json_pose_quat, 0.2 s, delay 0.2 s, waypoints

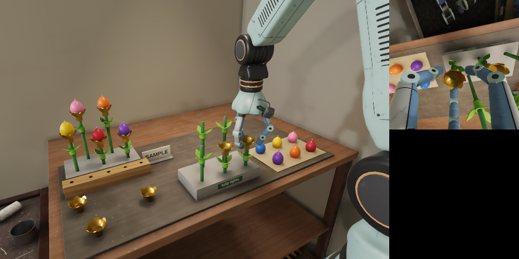R 306 -180 131, 0 -1 -100, 90 44 -1, 49, tips 0 -33 147, 28 16 146, -29 16 147. Base. Camera 31 407 452, 57 -71 -41, -79 -62 -2
{"arm": {"position": [0.306, -0.180, 0.131], "rotation": [0.001, 0.527, 0.850, -0.005], "gripper": 0.049, "thumb": [0.000, -0.033, 0.147], "index": [0.028, 0.016, 0.146], "middle": [-0.029, 0.016, 0.147]}, "base": [0.000, 0.000, 0.000]}

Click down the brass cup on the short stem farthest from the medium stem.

{"arm": {"rotation": [0.001, 0.531, 0.847, 0.001], "gripper": 0.040, "thumb": [0.000, -0.028, 0.147], "index": [0.024, 0.014, 0.146], "middle": [-0.024, 0.014, 0.147]}}
